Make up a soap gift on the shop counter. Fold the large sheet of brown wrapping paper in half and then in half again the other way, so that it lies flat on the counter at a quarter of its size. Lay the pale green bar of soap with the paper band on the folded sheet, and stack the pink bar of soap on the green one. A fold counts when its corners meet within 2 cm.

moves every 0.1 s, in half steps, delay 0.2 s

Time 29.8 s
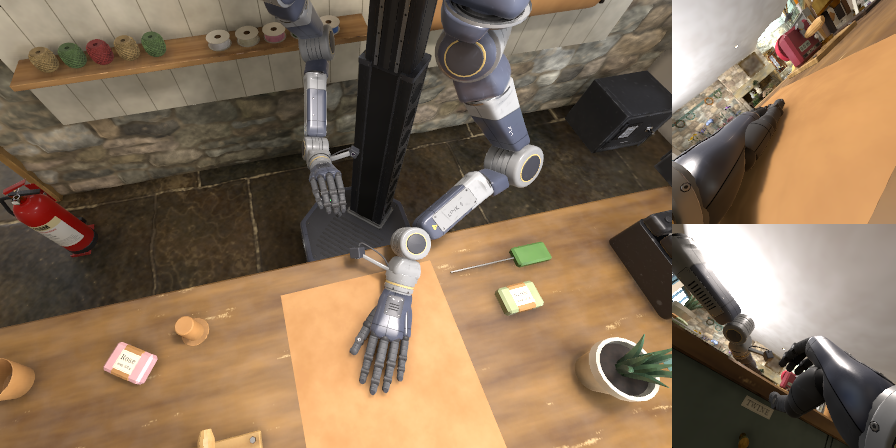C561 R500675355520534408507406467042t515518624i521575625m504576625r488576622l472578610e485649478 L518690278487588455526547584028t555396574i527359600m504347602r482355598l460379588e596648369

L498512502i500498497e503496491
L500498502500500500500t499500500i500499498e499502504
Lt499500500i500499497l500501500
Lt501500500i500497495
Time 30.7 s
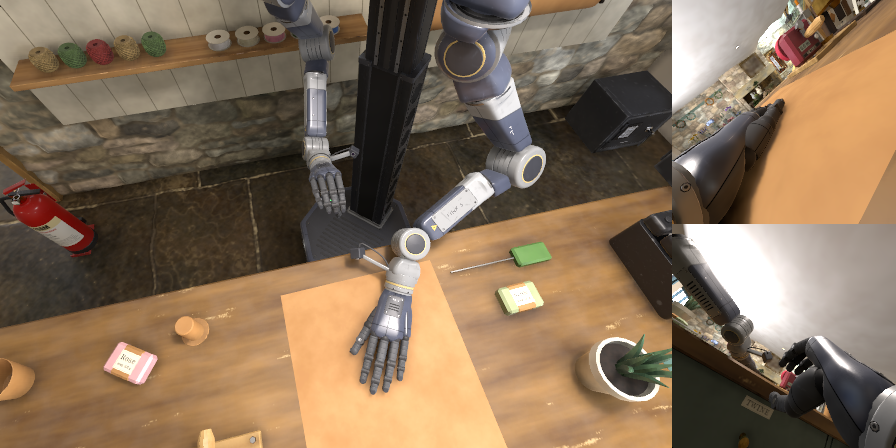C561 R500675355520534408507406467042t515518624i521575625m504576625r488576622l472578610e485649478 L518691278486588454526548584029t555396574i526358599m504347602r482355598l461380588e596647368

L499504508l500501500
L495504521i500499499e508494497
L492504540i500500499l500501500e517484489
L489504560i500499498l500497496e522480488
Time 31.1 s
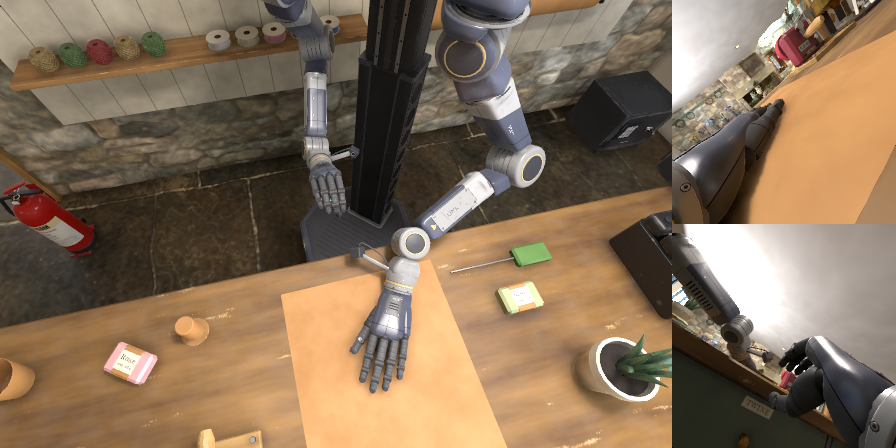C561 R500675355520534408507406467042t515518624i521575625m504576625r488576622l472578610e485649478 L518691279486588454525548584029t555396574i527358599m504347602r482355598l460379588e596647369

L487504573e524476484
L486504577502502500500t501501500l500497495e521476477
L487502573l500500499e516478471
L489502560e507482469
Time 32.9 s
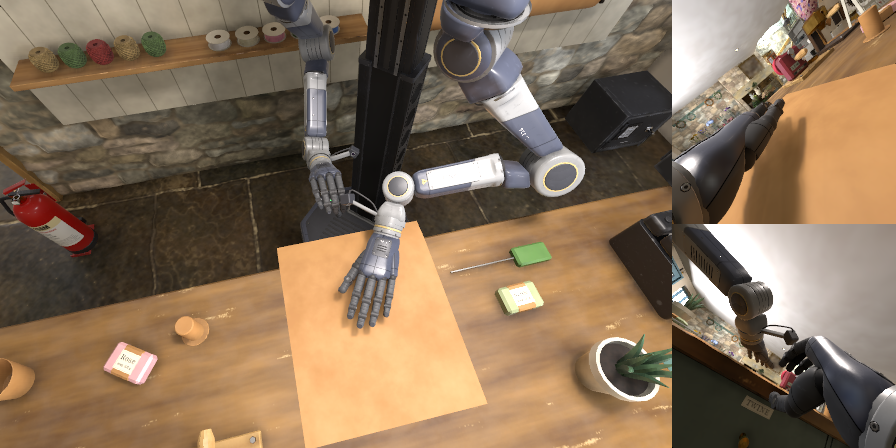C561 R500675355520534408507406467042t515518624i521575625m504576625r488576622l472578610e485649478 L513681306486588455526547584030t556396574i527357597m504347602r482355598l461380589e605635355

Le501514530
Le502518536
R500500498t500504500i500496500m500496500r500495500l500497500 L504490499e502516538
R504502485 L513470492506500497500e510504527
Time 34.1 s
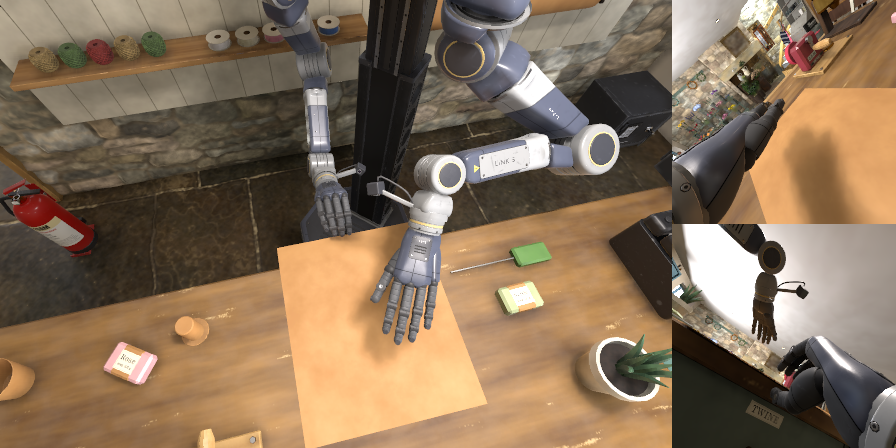C561 R503676341520534408507406467025t515525624i521566625m504566625r488564622l472568610e483655467 L529657298494597475526525593030t556396574i527357597m504347602r482355598l461380588e614625357

R500498490t500504500i500496500m500496500r500495500l500494500 L574448478523494494500
R500500498i500496500m500496500r500494500l500494500 L580458483516494496500
Rt499504500i500495500m500496500r500494500l500494500 L575470490508494499500
Rt499504500i500495500m500496500r500494500l501494500 L555482500
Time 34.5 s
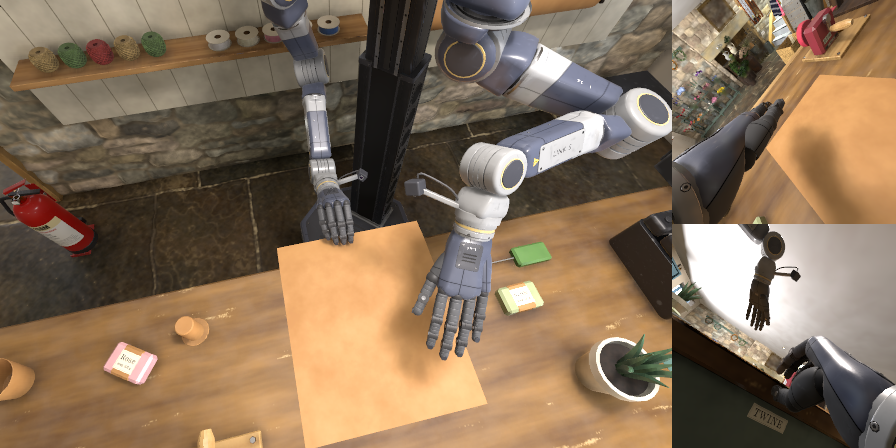C561 R504676336520534408507406467015t516530624i521560625m504560625r488557622l472560610e481657462 L548644293499600493523507597030t556396574i527357597m504347602r482355598l461379588e624604359

Rt500504500i500495500m500496500l501495500 L535492503500496500500e511486531
Rt500504500i500495500m500495500 L527494502e506506527
Rt500504500i500495500m500495500 L525492502e482584525
Rt500504500m500495500 L527492504500498500500e457636523
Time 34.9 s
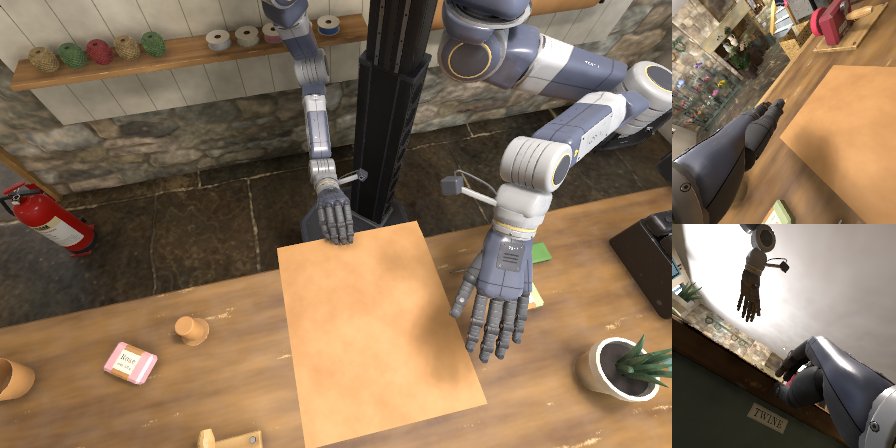C561 R504676337520534408507406467006t515534624i521555625m504556625r488551622l473554610e481657462 L557641292499600494520506598030t556396574i527357597m504347602r482355598l460379588e627601366

Rt500504500i500494499m500495500r500496500l500496500 L531494505e448622518
Rt500505500m500495500 L544492507500496498500e434614518
Rt500505500 L561490513500496498500e422610518
Rt500506500m500497500 L567492516500496498500e430584517
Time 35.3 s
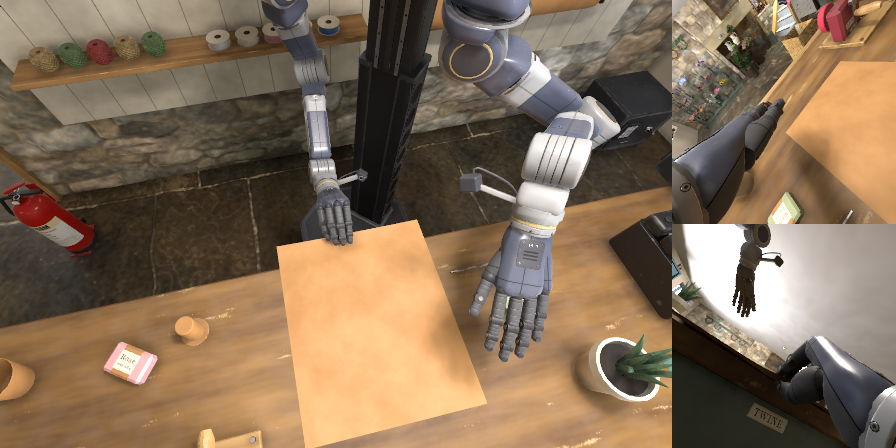C561 R504676337520534408507406467000t515537625i521550626m504550626r487549622l472551610e481657462 L564640293499600494519506598030t556396574i527357597m504347602r482355598l460379588e619623371

Rt500505499i500498499m500498499 L563496514500496498500e449552510
R500498502t501509497i499495498m500496498 L554496512502496500500e464532506
Rt501513495i499492497m500495497 L542496510e478518501
Rt501515495i499491497 L526498508e488510502
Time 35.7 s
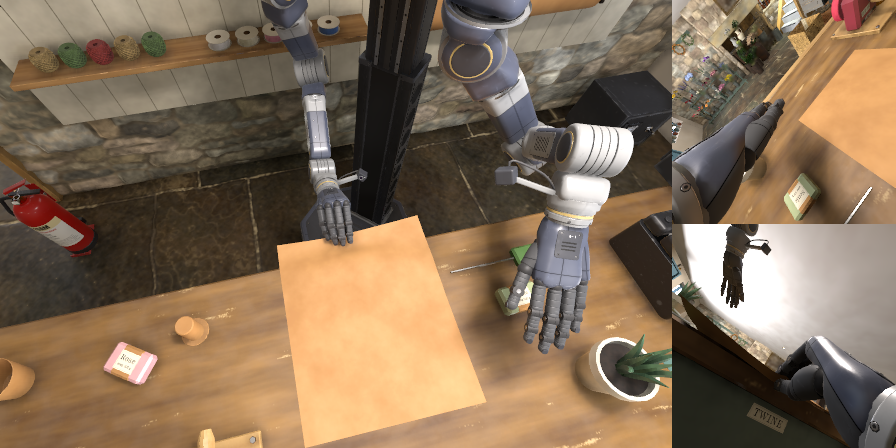C561 R504676337520534408507406467000t515539625i522551626m504549626r488547622l473549610e481657462 L578638296499600494515506599030t556396574i527357597m504347602r482355598l460379588e604642375

Rm501495498 L511498506e494506501
Le500502500
hold
Ri498491497
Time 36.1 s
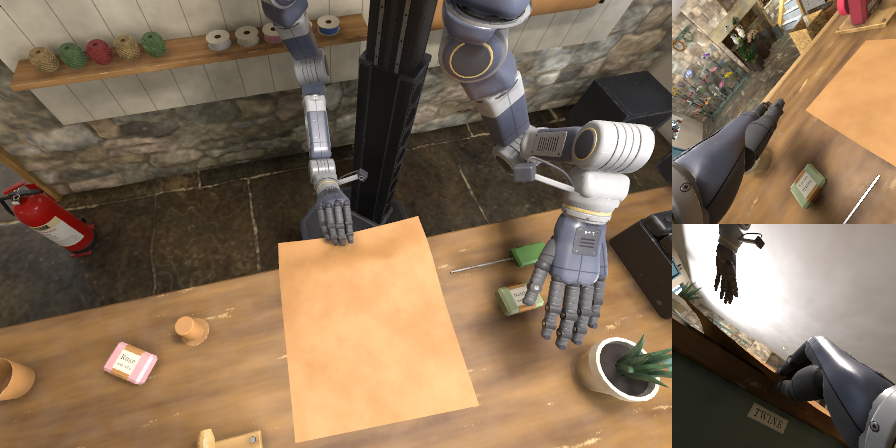C561 R504676337520534408507406467000t515539625i522550625m504548626r488547622l473549610e481657462 L583638297499600495515505599030t556396574i527357597m504347602r482355598l460379588e601645375

hold
Ll500501500
hold
hold
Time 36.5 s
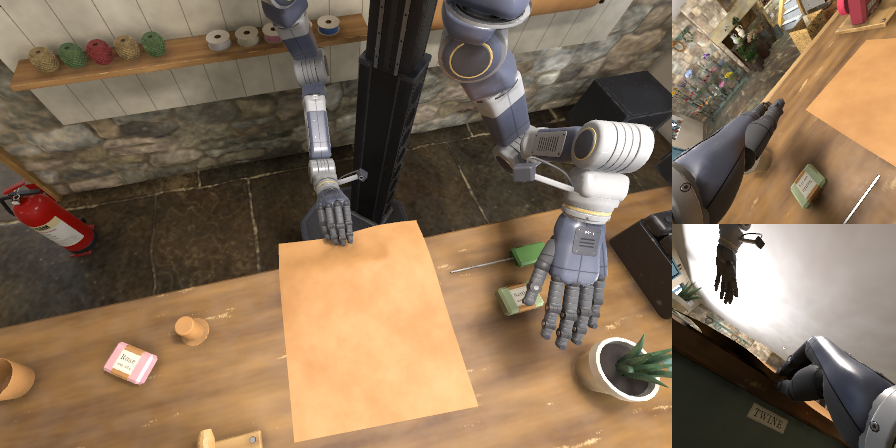C561 R504676337520534408507406467000t514539625i521550626m504548626r488547622l473549610e481657462 L583638297499600495515505599030t556396574i527357597m504347602r482355598l461379588e601645375

Ll499496495
hold
R500490500504500501500
R502476498512502502500
R501456496523502505500
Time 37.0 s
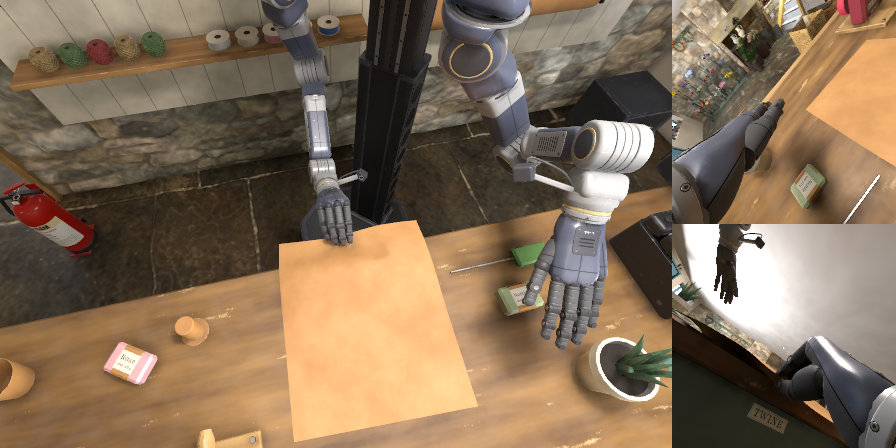C561 R504676336520535408507406466000t514539625i521550626m504548626r488547622l473549610e481657462 L583638297499600495515505599030t556396574i527357597m504347602r482355598l461380589e601645375

R503434491530500508500
R502414490533500507500
R498404486533502507500
R498400484533502505500
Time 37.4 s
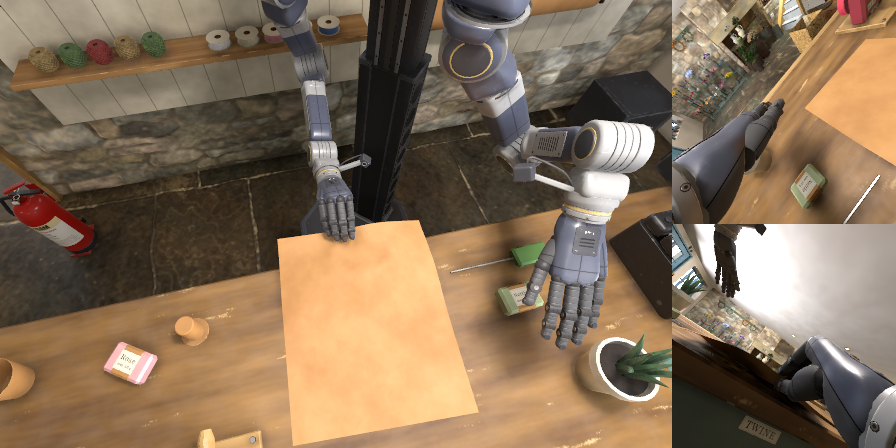C561 R505662334517555418511416447000t514539625i521550626m504548626r488547622l473549610e478656466 L583638297499600495515505599030t556396574i527357597m504347602r482355598l460379588e601645375

R501396484533500505500
R503402483531500507500
R503410483531500507500e449502332
R503414483531500505500
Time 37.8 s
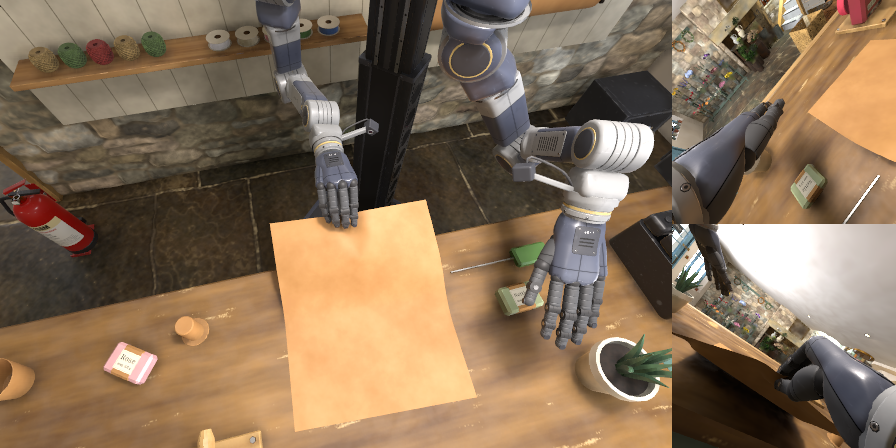C561 R505643331514571431514430430000t514540625i521550626m504548626r488547622l473549610e467661452 L583638297499600495515505599030t556396574i527357597m504347602r482355598l460379588e601645375

R506412485531500505500
R501412484530500508500
R501406482530500508500
R501400480530502508500
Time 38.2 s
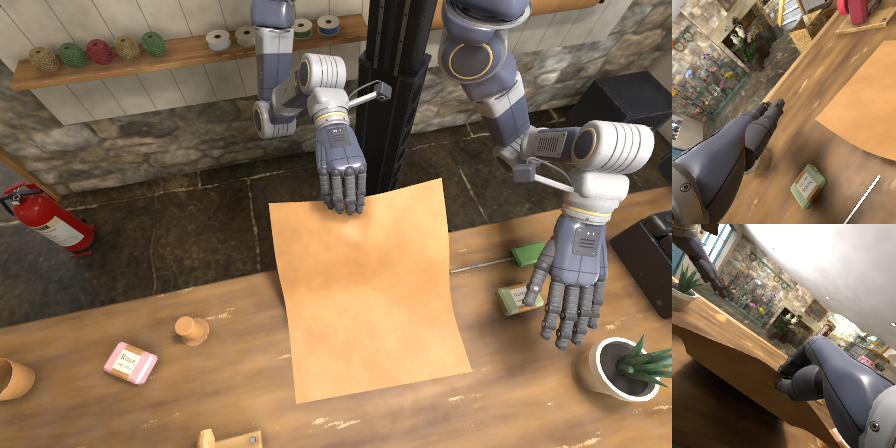C561 R506624328511586450517449416000t514540625i521550626m504548626r488547622l473549610e459656413 L583638297499600495515505599030t556396574i527357597m504347602r482355598l460379588e601645375

R503398477531502507500
R504398475533500505500
R506398471531500505500
R505402469527500506500
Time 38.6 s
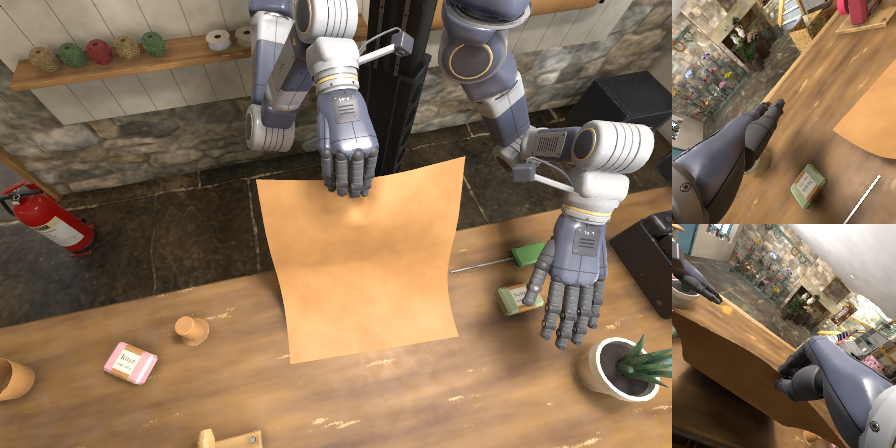C561 R507603323506596472519471406000t514540625i521551626m504549626r488547622l473549610e463632381 L583638297499600495515505599030t556396574i527357597m504347602r482355598l460379588e601645375

R504416473523500505500
R503434477519500503500
R501454482512500502500
R502468488509500503500
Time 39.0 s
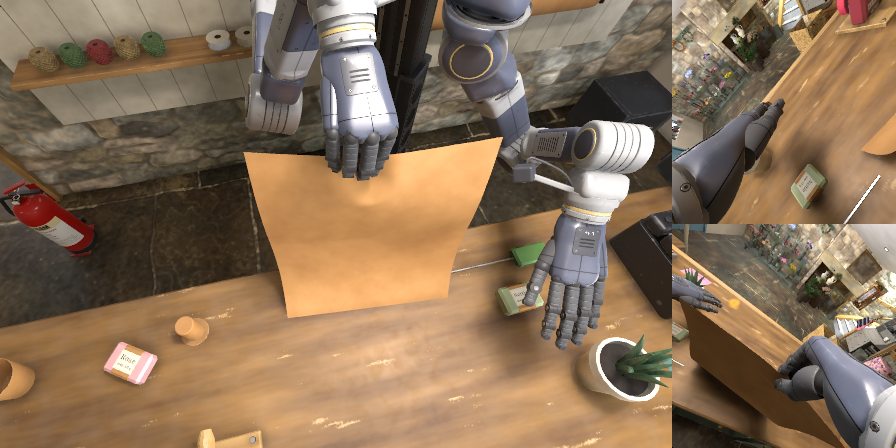C561 R509584317502600493520493402000t514540625i521551626m504549627r488547622l473549610e470604367 L583638297499600495515505599030t556396574i527357597m504347602r482355598l460379588e601645375

R501482496
hold
hold
Ll500501500
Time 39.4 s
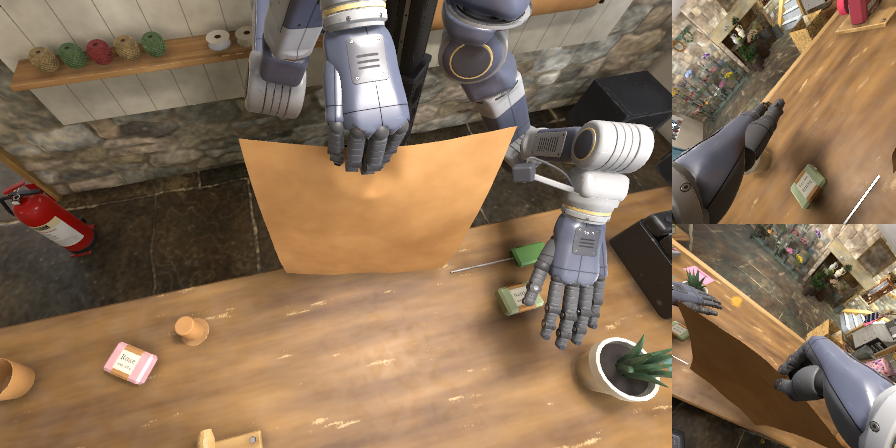C561 R509578314500600499521499402000t514540625i521551626m504549627r488547622l473549610e473593365 L583638297499600495515505599030t556396574i527357597m504347602r482355598l460379588e601645375

hold
R498500502
Ll499496495
hold
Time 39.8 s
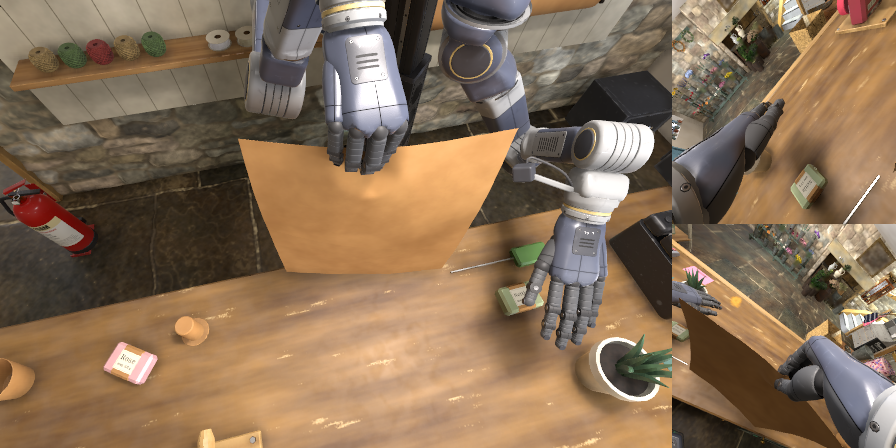C561 R509578314500600498520498402000t514540625i521551626m504549627r488547622l473549610e473593366 L583638297499600495515505599030t556396574i527357597m504347602r482355598l461382591e601645375

R499498504
hold
hold
hold
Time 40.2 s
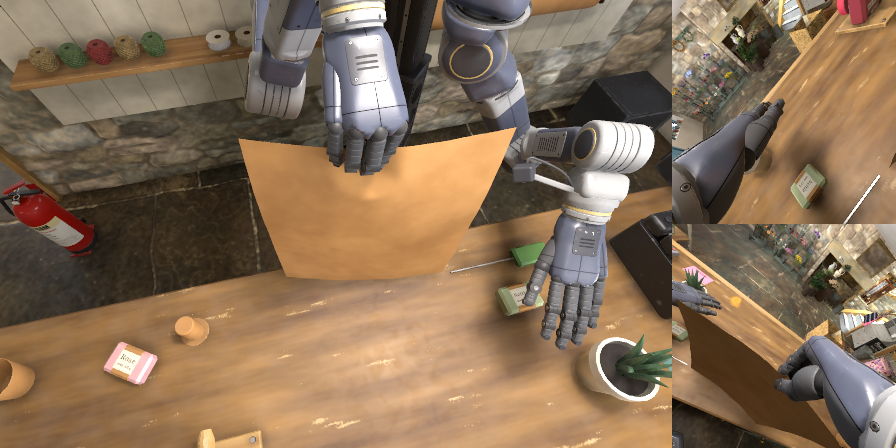C561 R509578314500600498520498402000t514540625i521551626m504549627r488547622l473549610e473593366 L583638297499600495515505599030t556396574i527357597m504347602r482355598l460380589e601645375

hold
hold
hold
hold
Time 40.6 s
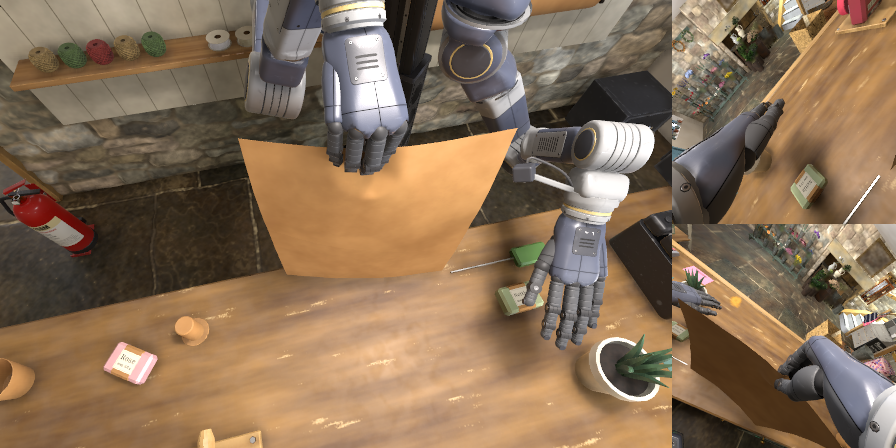C561 R509578314500600498520498402000t514540625i521551626m504549627r488547622l473549610e473593366 L583638297499600495515505599030t556396574i527357597m504347602r482355598l460380588e601645375

hold
R498498502500492500500
R500498500500484502500
R500498498498480502500
R500498500498480502500
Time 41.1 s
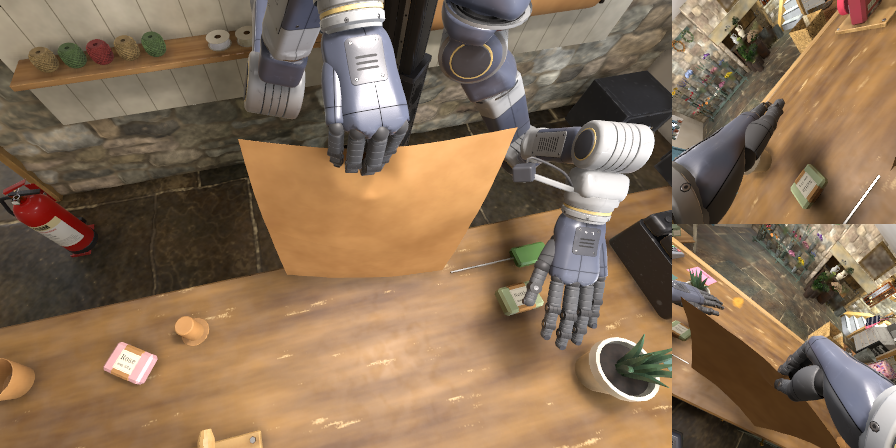C561 R509578314500600499526499404000t514540625i521551626m504549627r488547622l473549610e472593365 L583638297499600495515505599030t556396574i527357597m504347602r482355598l460380588e601645375

R500500500500480502500t502514495
R502500500500480502500
R503510491498488500500
R505520477
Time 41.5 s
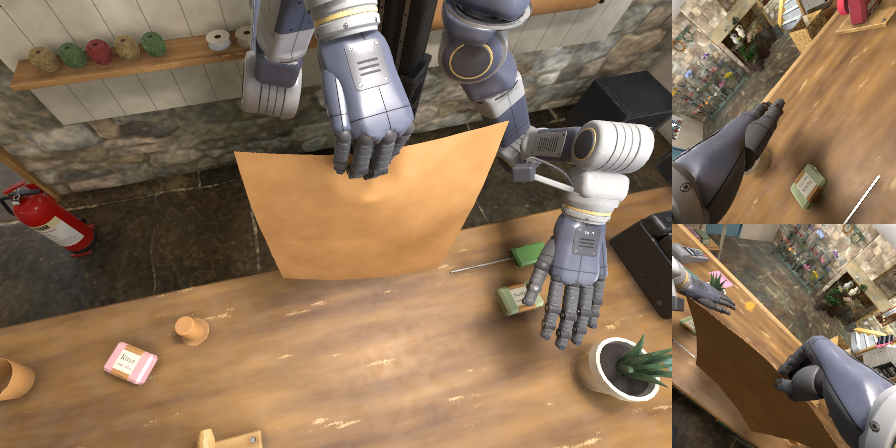C561 R509578313498600498539499408000t514540625i521551626m504549627r488547622l473549610e471593365 L583638297499600495515505599030t556396574i527357597m504347602r482355598l460379588e601645375

R510526448491500497500
R520526422485500496500
R523530411483500497500
R523536413479500497500
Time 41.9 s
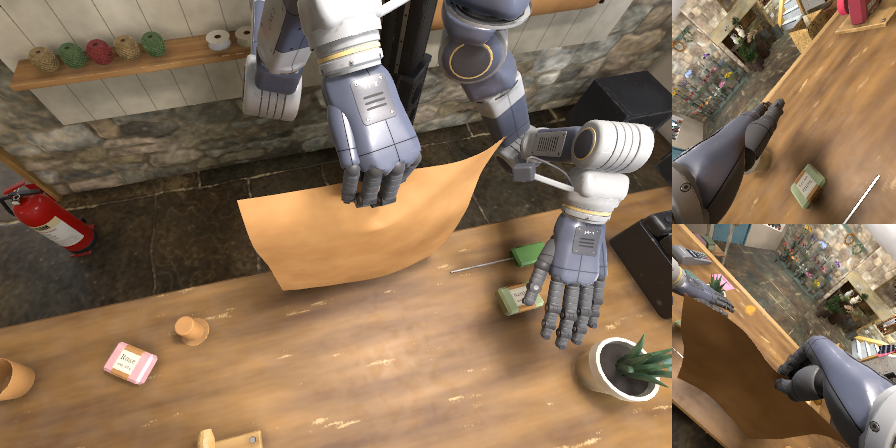C561 R512584301500600493542493410000t514540625i521551626m504549627r488547622l473549610e472595366 L583638297499600495515505599030t556396574i527357597m504347602r482355598l460379588e601645375

R517556428477502495500
R512578446475500494500 Ll500498497
R506592463470500492500
R505598477466500491500 L498498502
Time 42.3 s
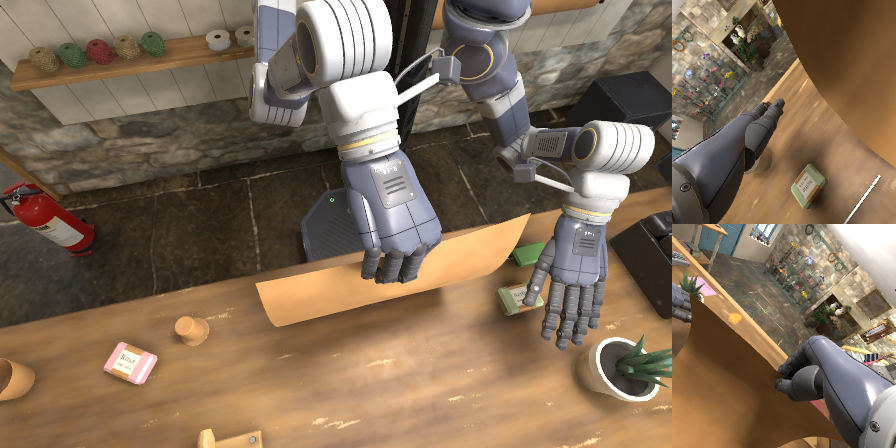C561 R516594285502598480542481411000t514540625i521550626m504549627r488547622l473549610e473599366 L583638297499600495515505599030t556396574i527357597m504347602r482355598l460379588e601645375

R501602494464500491500
R499604506462500492500
R497604519462500492500
R494604529466500491500
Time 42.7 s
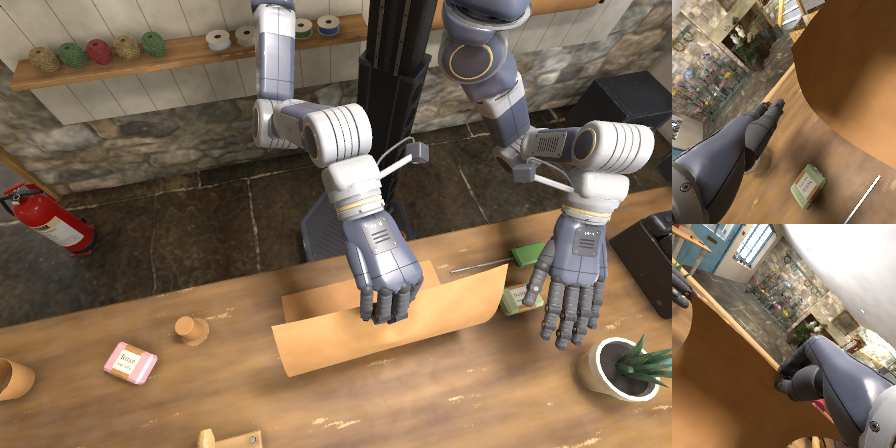C561 R517619279509588453540453421000t514540625i521550626m504549627r488547622l473549610e467630379 L583638297499600495515505599030t556396574i527357597m504347602r482355598l461379588e601645375

R491602536470500492500
R492598540475500494500
R492582540481500495500
R493562533490500498500
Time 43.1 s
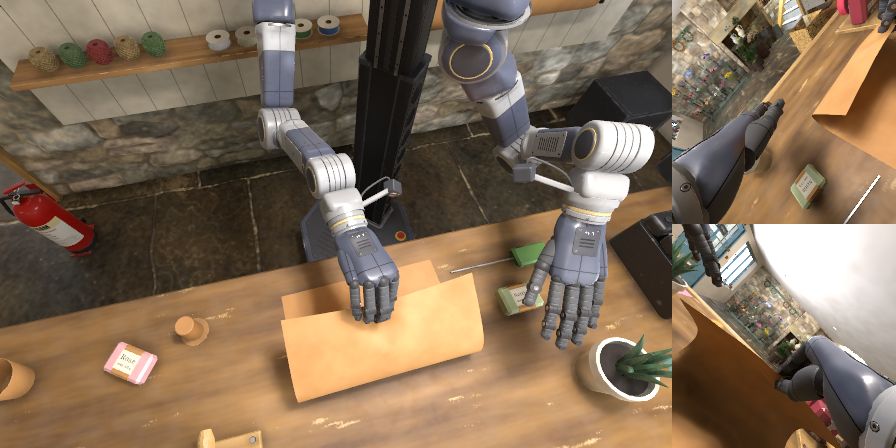C561 R516638285513575435537436433000t514540625i521550626m504548626r488547622l473549610e465646395 L583638297499600495515505599030t556396574i527357597m504347602r482355598l461379588e601645375

R494542525496500499500
R495528519498500498500
R498514512
R499504506
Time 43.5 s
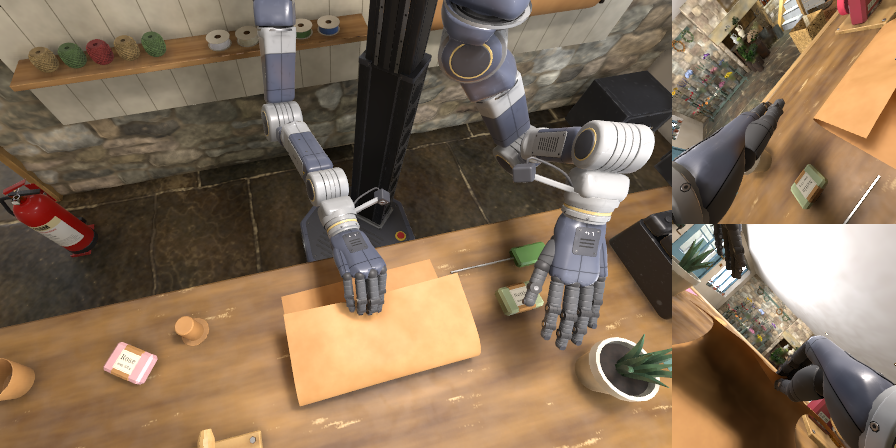C561 R515651291515570430535430438000t514539625i521550626m504548626r488547622l473549610e464655409 L583638297499600495515505599030t556396574i527357597m504347602r482355598l461379588e601645375

hold
hold
hold
hold
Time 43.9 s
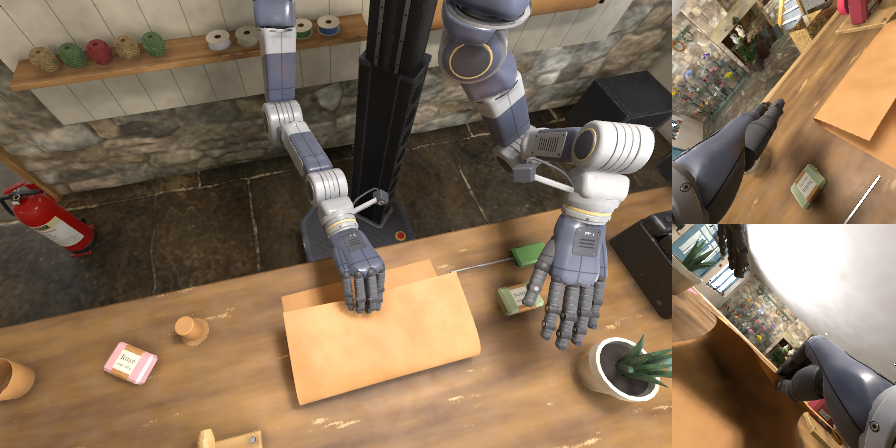C561 R514652292515570430535430438000t514539625i521550626m504548626r488547622l473549610e464656411 L583638297499600495515505599030t556396574i527357597m504347602r482355598l461379588e601645375

R500496502
R500496502498500500500
hold
hold
hold
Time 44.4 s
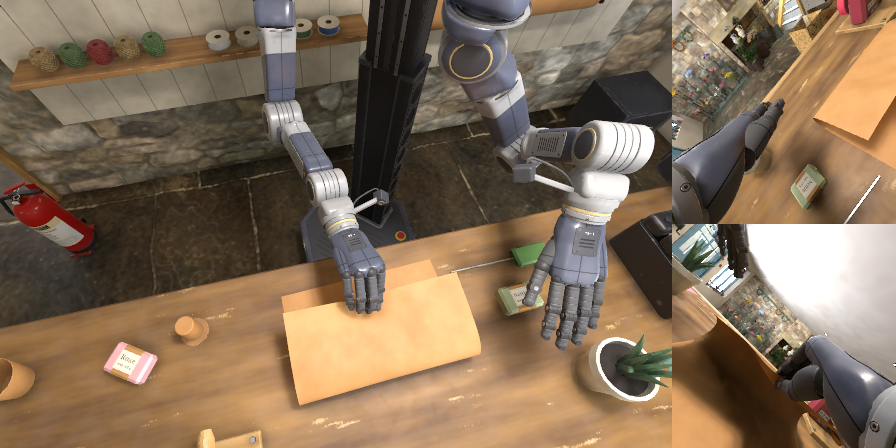C561 R515652292515569429535430438000t514539625i521550626m504548626r488547622l473549610e464656411 L583638297499600495515505599030t556396574i527357597m504347602r482355598l461379588e601645375

hold
R494502515 L483506497496508503500e479516497
R490506530500498500500 L464514491493516505500e457530495
R486512539500496500500 L451522487489524506500e441538495
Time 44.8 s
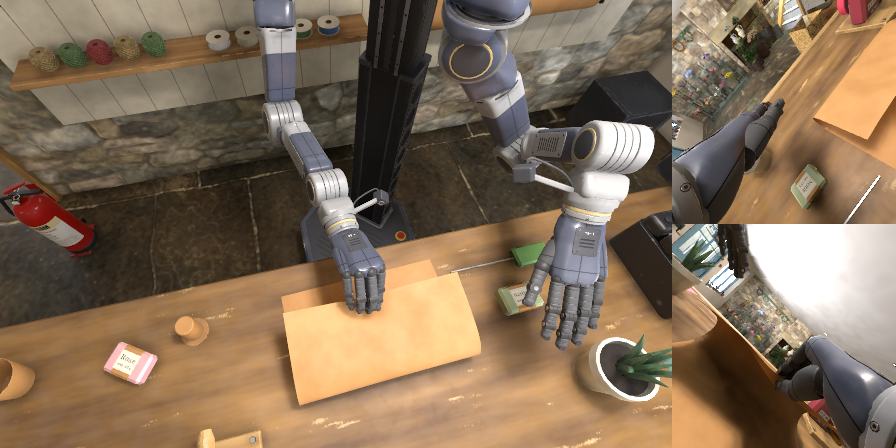C561 R514652292515569429535430438000t514539625i521550626m504548626r488547622l473549610e464656411 L582638296499600494515506599030t556396574i527357597m504347602r482355598l461379588e601645375

R482518543500496500500 L443526483487530506500e433538496
R482526543500496500500 L438530481487532508500l500501500e431534497
R486532539500496500500 L438530479487532510500e435528498
R491540532 L438530479487532510500l500501500e443522499
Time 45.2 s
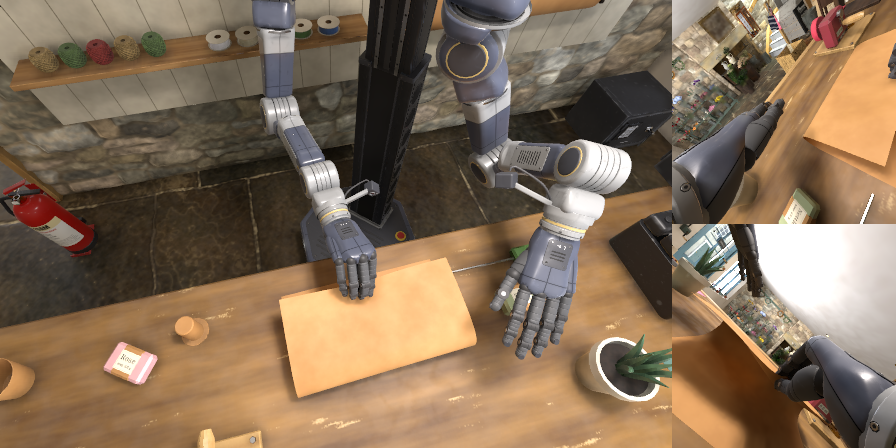C561 R511655300517569430537430439000t514539625i521550626m504548626r488547622l473549610e461658418 L571644292492599487534515593030t556396574i527357597m504347602r482355598l461379588e589653374

R494544523 L438530481487532508500l499496495e458514501
R495540517 L438530481487532508500
R496532511 L438530479485532510500
R499524506 L438530479485532510500
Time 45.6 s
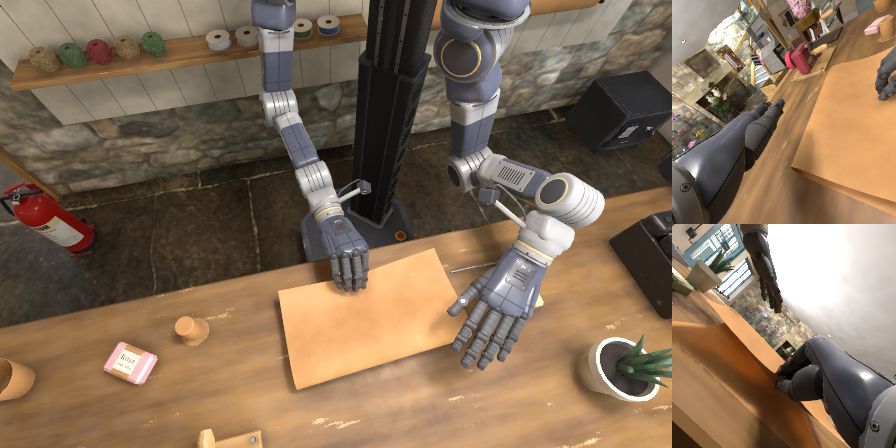C561 R509666306517569430538430440000t514539625i521550626m504548626r488547622l473549610e460660428 L555652286480596481557527577030t556396574i527357597m504347602r482355598l461380589e576658373

R499516504 L438528479487532510500
R501508504 L440528479487532510500
L442528481487532508500
L449524484489526508500
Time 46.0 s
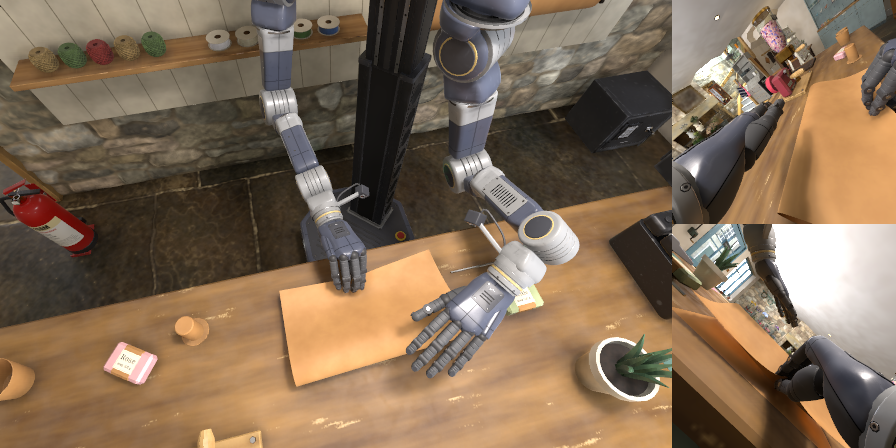C561 R509670307517569430538430440000t514539625i521550626m504548626r488547622l473549610e459660429 L542658281469593478570538560030t556396574i527357597m504347602r482355598l461380588e575658372

R498498502 L460518488491520505500
L470512492493516505500
L479508495494510503500
L490504500498504502500
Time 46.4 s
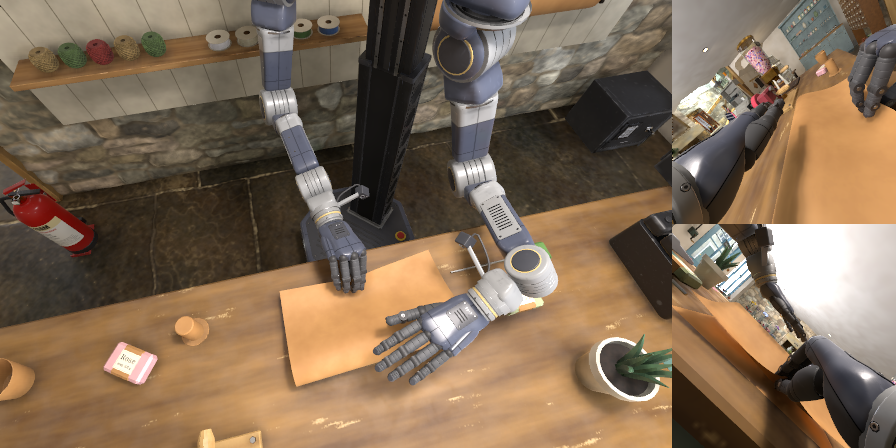C561 R509670307517570430538430439000t514540625i521550626m504548626r488547622l473549610e459660429 L531663277459589478578546542030t556396574i527357597m504347602r482355598l461379588e576657367

hold
hold
L486508500
L469522497
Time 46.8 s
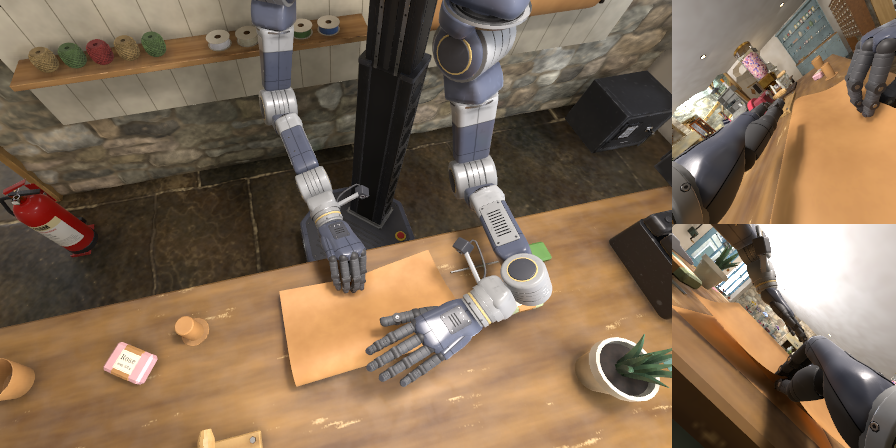C561 R509670307517570430538430440000t514540625i521550626m504548626r488547622l473549610e459660429 L530664276458588479579547540030t556396574i527357597m504347602r482355598l461379588e576657367

L469542497
L478556499
L488566502
L494568503498502500500
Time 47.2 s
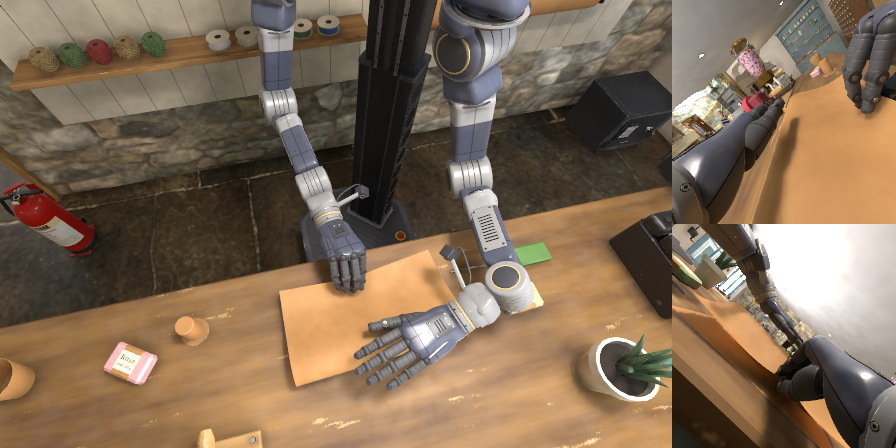C561 R509670307517570430538430439000t514539625i521550626m504548626r488547622l473549610e459660429 L524673275458588479579547540030t556396574i527357597m504347602r482355598l461379588e573658368

L500556502
L500542502e502500502
L500530502
L500522502
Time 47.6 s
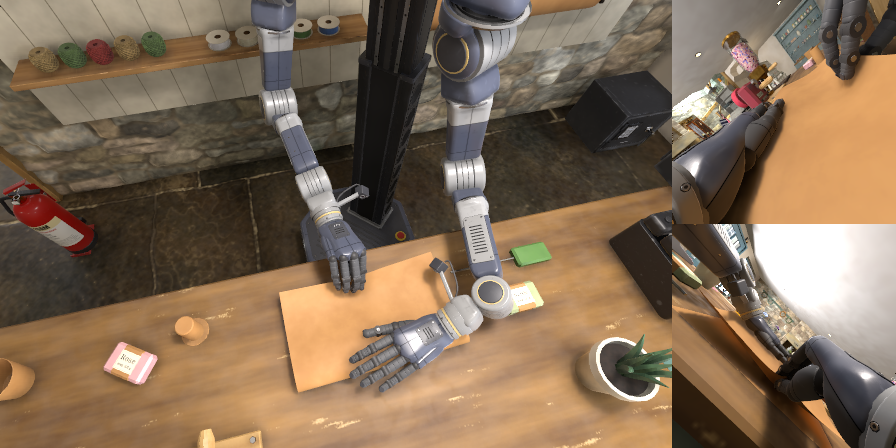C561 R509670307517570430538430439000t514539625i521550626m504548626r488547622l473549610e459660429 L523685275458588479579548539030t556396574i527357597m504347602r482355598l461379588e571658369

L499516504
L501512504
L500508502
L500506502
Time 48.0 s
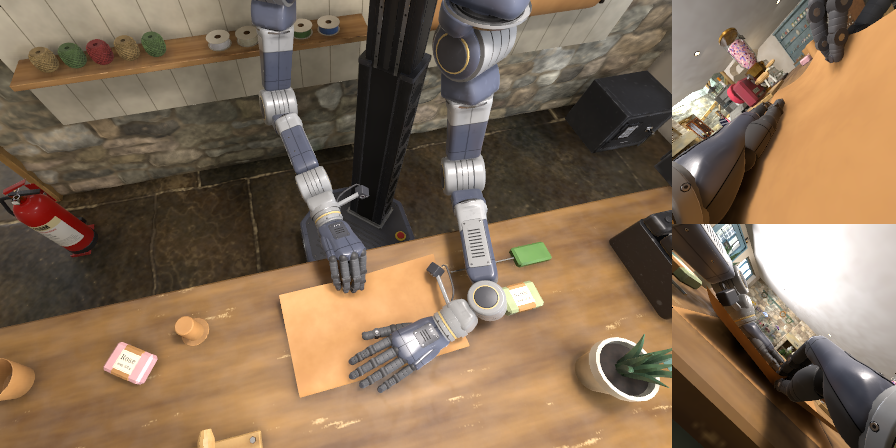C561 R509670307517570430538430439000t514539625i521550626m504548626r488547622l473549610e459660429 L523690275458588479579548539030t556396574i527357597m504347602r482355598l461379588e571658370

hold
hold
hold
Ll500501500
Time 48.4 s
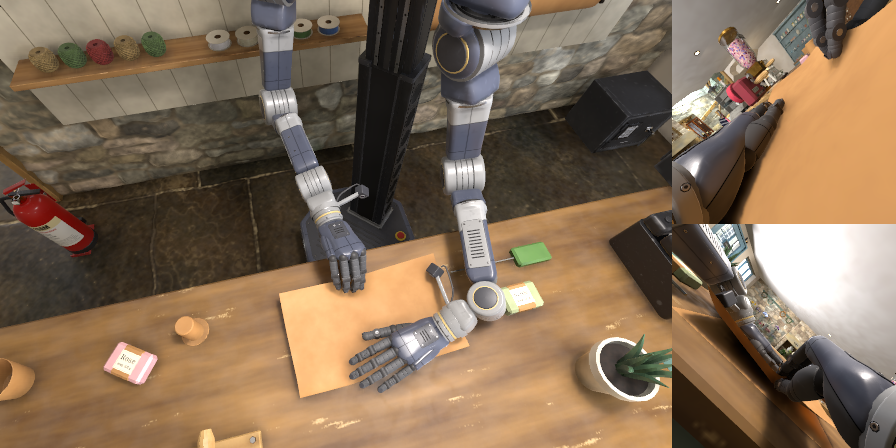C561 R509670307517570430538430440000t514539625i521550626m504548626r488547622l473549610e459660429 L523691275458588479579547539030t556396574i527357597m504347602r482355598l461379588e571658370

hold
Rt502512496i500493498m500497498r500502500l499502500 Ll500501500
Rt501500499i500505501m500508500r500507500l498510501 Lt500500501l499496495
Rt501485500i500517501m500521500r499526502l498523501 Ll499496494
Rt501479500i500525500m500523500r499525500l500524500 Ll499496494
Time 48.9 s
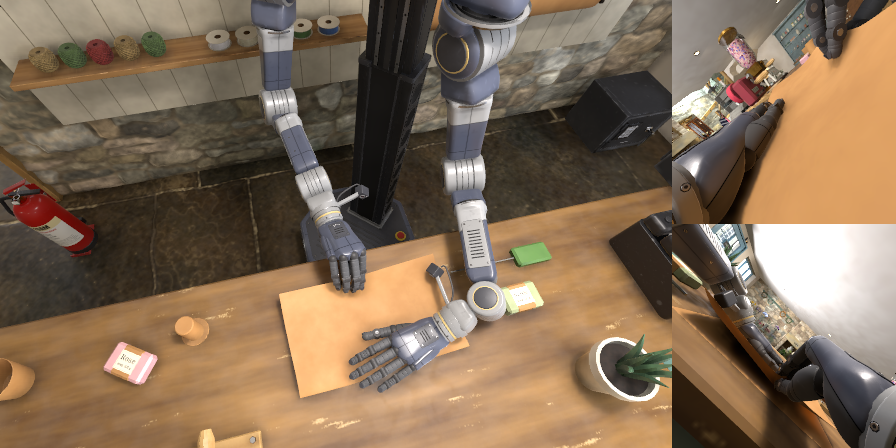C561 R509670307517570430538430440000t514539625i521550626m504549626r488548622l472550610e459660429 L523691275458588478579547539030t556396574i527357597m504347602r482355598l461381590e571658370

Ri500521498m500515499r500518500l501515499 Ll499498496
Rt500490499m500509499r501508498l502507499 Ll500501500
Rt500492500i500504500r501503499l501504499 Lt500500499
Rt500492500 Ll500498497
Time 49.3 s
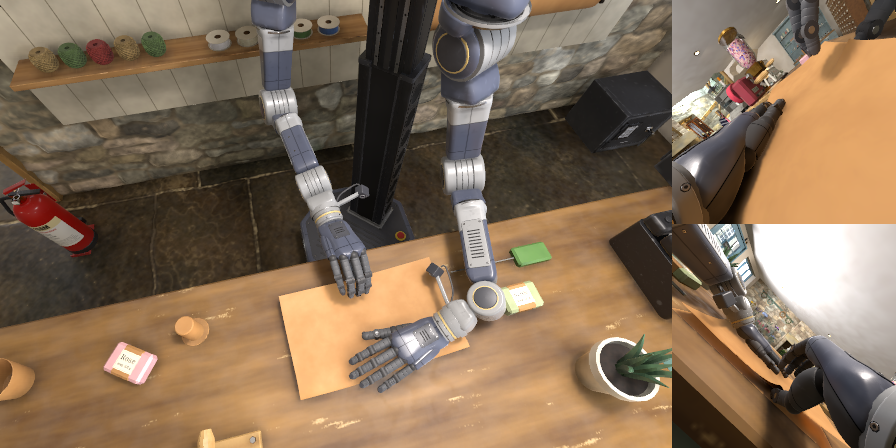C561 R509669307518569430538430440034t515524625i521573625m504571625r487574622l471574610e459660429 L523691275458588478579547539030t556396575i527357597m504347602r482355598l460379587e571658370

Rt500492500 Lt499500500
Rt500492500 Ll499496495
Rt500491501 Ll499497496
Rt500491501 Lt501500500
R496502511t500491501 L498502502500500500500l500501500
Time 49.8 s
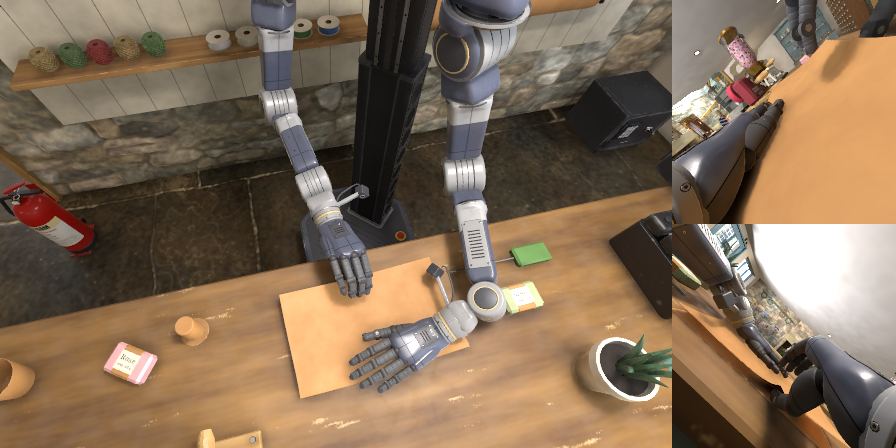C561 R509669307518569430538430440039t515521623i521576626m504575625r488576621l472578609e459660429 L523691275458588479579547539029t554396574i527357597m504347602r482355598l461379588e571658369

R487502530t500490501 Lt501500500
R481502547 Ll499498497
R482500553498500498500t500490501 Ll499497495
R484502553 Lt501500500l499496495
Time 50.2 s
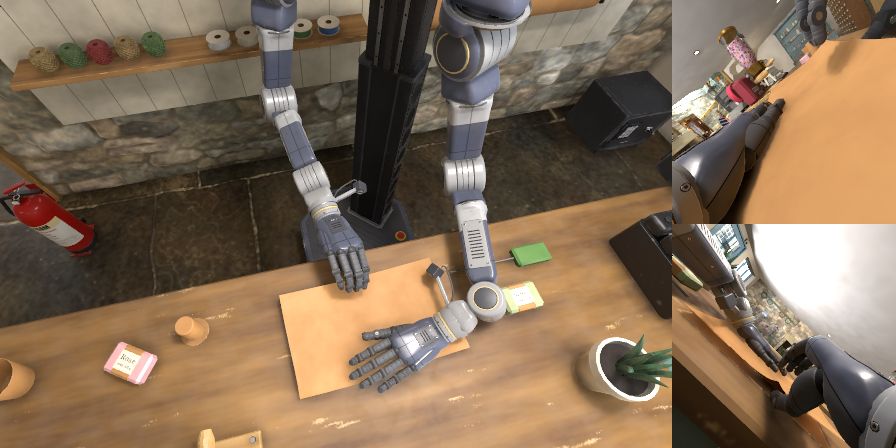C561 R507669311517569430538430440040t515520624i521576626m504575625r488576621l472578609e459661432 L523691275458588479579547539030t556396574i527357597m504347602r482355598l461380589e571658369

R486502551496500499500 L498500502
R490500550493500497500 L496492503500498498500t501501500l500501500
R492498552490500498500t501490501 L494482503500496498500t499500500l500501500
R492500554490500498500e556482558 L492474503500496500500t498499500l500501500
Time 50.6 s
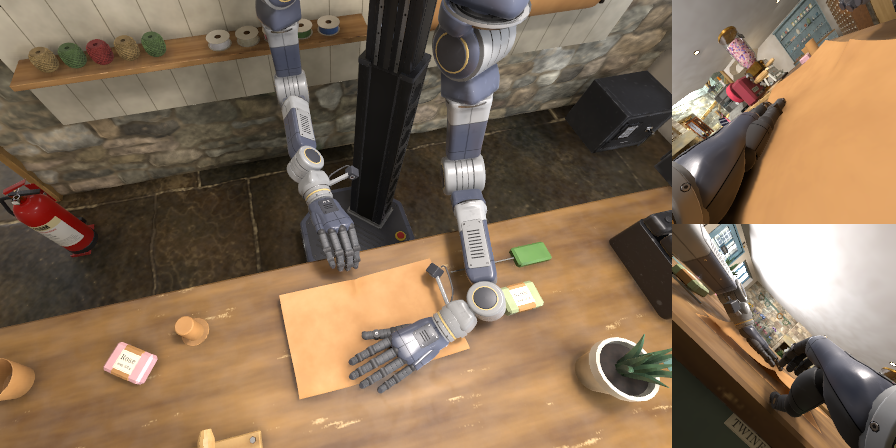C561 R503668322518567428536427442042t514519624i521576626m504575625r488576621l472578609e467661447 L523691275458588479579547539030t558397574i527357597m504347602r482355598l460378587e571658369

R489500560487502496500t501497500e558474562 L481466505502492500500l499496495
R485500575483502495500t500506500 L460456506503484495500t498499500
R483504584479502493500t500507500 L447456508503476495500
R479512584474504492500t500506500 L437470510503472495500t501500500
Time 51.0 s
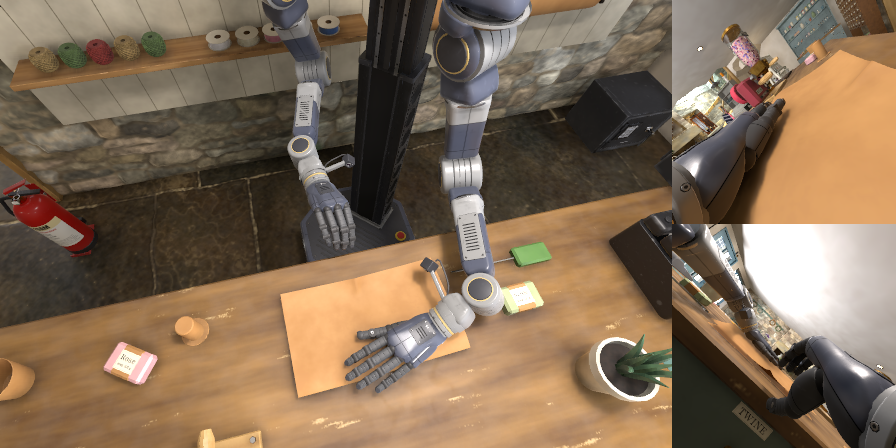C561 R501668334520559422534421448049t515511625i521576626m504575625r488576621l472578609e482657461 L520685275460589478577546545030t556396574i527357597m504347602r482355598l461380589e570659371

R477520574472504490500 L434490508503470495500t500501500l500498497
R481528558476502492500 L434508508503470495500
R486528541483502495500 L443524509503474495500t496499500l500501501
R488522528487502496500 L457538507501482496500t498499500l500498497
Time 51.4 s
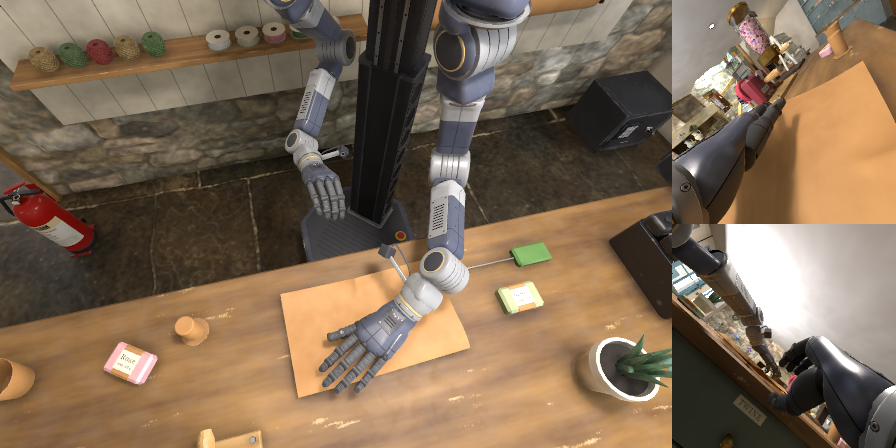C561 R497671350521542412527411464043t516518625i521576626m504575625r488576621l472578609e498647471 L507680277469591473567541562030t557397574i527357597m504347602r482355598l460379588e565660376

R495514517491500497500 L474540504500488498500t493497500
R499504508 L490530504t500499500
L501518504t500499500l499497496
R500500502 L502510502t503501500
